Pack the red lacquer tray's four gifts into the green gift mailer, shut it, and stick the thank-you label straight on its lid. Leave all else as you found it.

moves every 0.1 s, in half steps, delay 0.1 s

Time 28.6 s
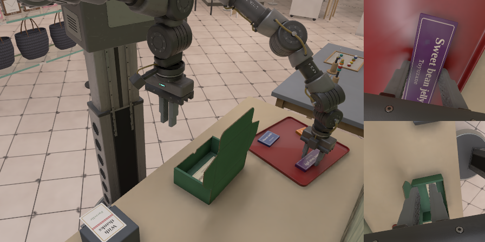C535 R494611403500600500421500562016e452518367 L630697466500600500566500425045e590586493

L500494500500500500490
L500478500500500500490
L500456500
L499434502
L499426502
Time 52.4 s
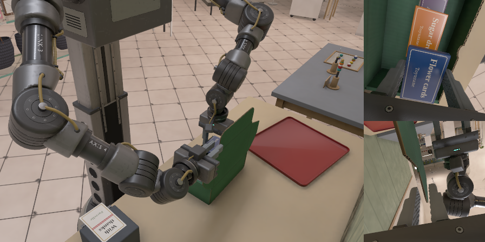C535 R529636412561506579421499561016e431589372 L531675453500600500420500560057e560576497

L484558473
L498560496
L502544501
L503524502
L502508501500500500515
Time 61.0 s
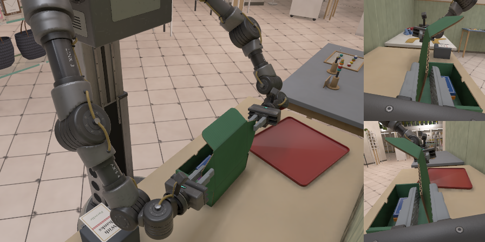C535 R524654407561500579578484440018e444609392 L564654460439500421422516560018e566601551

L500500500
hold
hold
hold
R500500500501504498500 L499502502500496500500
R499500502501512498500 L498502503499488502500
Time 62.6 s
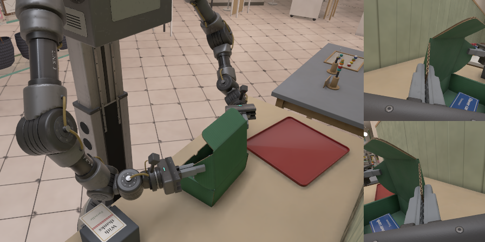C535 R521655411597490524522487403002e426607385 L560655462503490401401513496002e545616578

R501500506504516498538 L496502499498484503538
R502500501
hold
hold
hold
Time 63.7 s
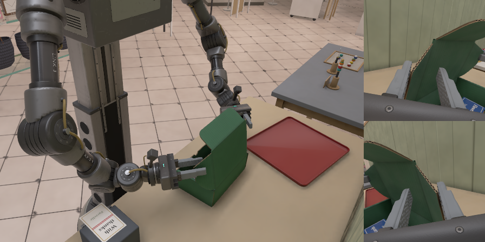C535 R521655412598489515514488402041e425610388 L559655462511489401401511487042e539620579

R514492514502462508500 L489492481508538503500
R517490518503454509521 L489490481509546504518
R517490518502450511500 L487490480509550504500
R514488519502448511520 L484488480510552507520
R514486519502448511500 L485488483510552507500
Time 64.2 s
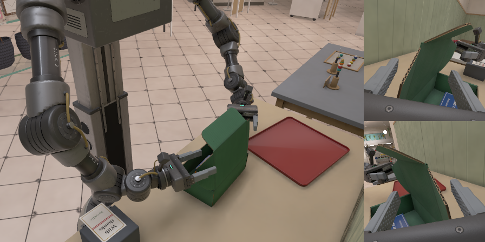C535 R524653416588494546546492412079e431602381 L556653457479494402402508521079e553612573

R512488518502450511515 L487488484511550505516
R512490515502456511500 L488490485509546504500
R507492522502466508500 L482490488506534502500
R502492537501480503500 L464490489503520502500
R496490553 L449490490502510501500
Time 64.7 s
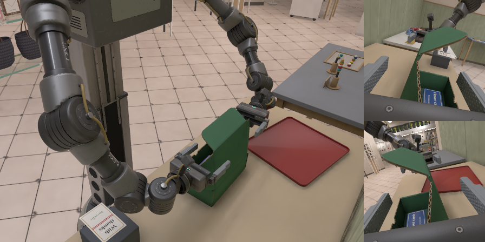C535 R527650421563500577577500437108e443598381 L552650453443499418418501557109e565602557

R497488563 L439488486
R504488560500500500500 L444488480
R514488555 L451488473
R511494548e506496502 L456494476500500500500
R498502539e494504501 L461502491
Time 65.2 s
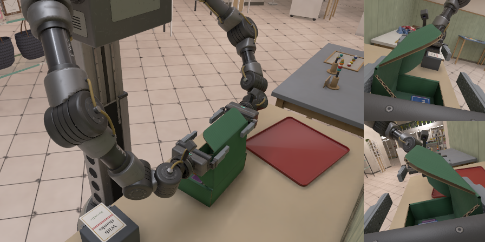C535 R528648434561500579579500439108e447594380 L539648449439500421421500561109e565603556

R481512533 L461512508
R472520532 L463520519
R467526528 L466526526
R467532528e479524510 L466530526
R468532527e475528512 L467532524
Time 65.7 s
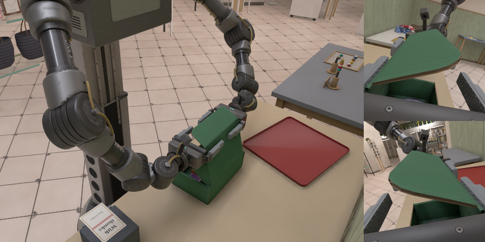C535 R523651443561500579579499439108e445596381 L530651451439500420420500561109e562606558

R469534525 L468534522
R472536525 L468536522
R474540521 L471538519
R478540519 L475540517
R482540517 L480540513
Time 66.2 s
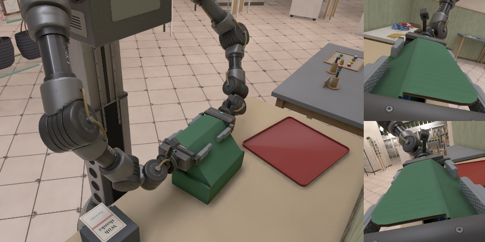C535 R516660449561500579579499439108e440603385 L522660457439500420420501561109e557610561

R488532511 L487532508
L493518503
hold
hold
R502488494 L504490501
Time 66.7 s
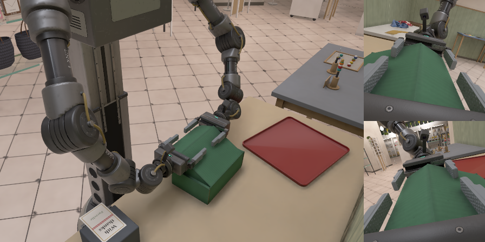C535 R513666451561500580580499439108e438608389 L519666459439500420420500561109e554613560

R500474488 L512476503
R498456484 L516456505
R495440482 L515440510500500500497
R498422484499502504500e482436440 L511420509501500496500
R506418487498504513494e477426437 L508414506500498488485
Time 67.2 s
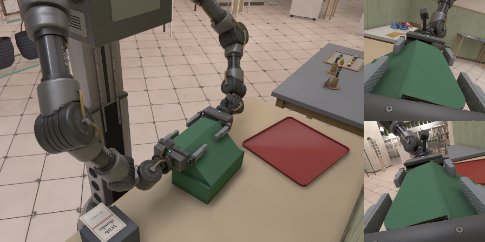C535 R512658448561500579579500439108e438601382 L522658460439500420420500561109e558609564

R517444485495510530500 L507436504501496477500
R526480479494518546487 L506468506502496468489
R532500473490522558500e505438467 L507486504501496465500
R536504471490524563493e516436472 L507490504503496463488
R534504470490524563500e534430477 L507490504503496463500
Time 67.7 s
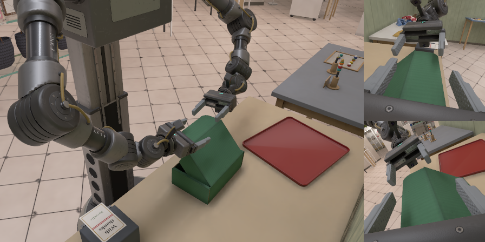C535 R517647443566523571568520430095e435583369 L523645462443514419420516558083e567598572

R530502472490524563493 L507488504503496463494
R530502472489526564500 L505490503501496469500
R533506472489528564500 L505492503501496477500
R541520477486536558500 L503498502500498488500
R551532481481544550500
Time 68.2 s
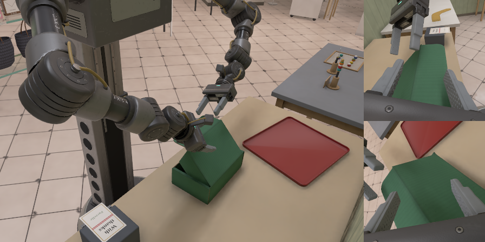C535 R526648436555565553531543415081e449565367 L525642462453530417426538556064e570592576

R555542486477548545500 L500500500500500500500
R555544486477550542500
R554544488475550541500e619490593
R553542489475550541500e618494609
R549540491477548538500
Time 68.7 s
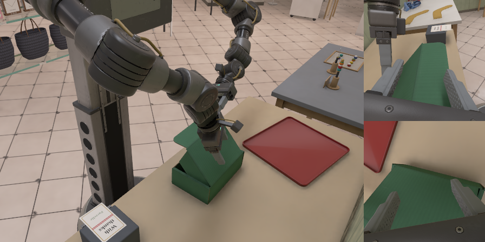C535 R539658431538591518477528407081e476560382 L525642463454531417426539555064e570592576

R542540494480544534500
R531544497484536528500
R519552500488526521500
R504566505494514513500
R497570508
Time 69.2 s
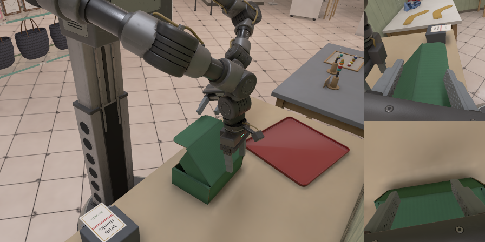C535 R549669429513599493442502419081e496565409 L525642463454531417426539555064e570592576

R494568506e491560532
R495556504
R495534504
R497512501498500499500
hold
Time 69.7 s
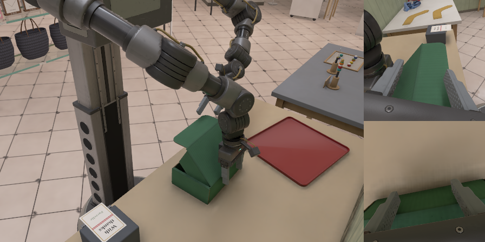C535 R548684430511599492440500420081e495578419 L525642463454531417426539556064e570592576

hold
R500500500
R497500501 L500510500
R494500501500502500500 L501530498500502500500
R494500501 L502544497
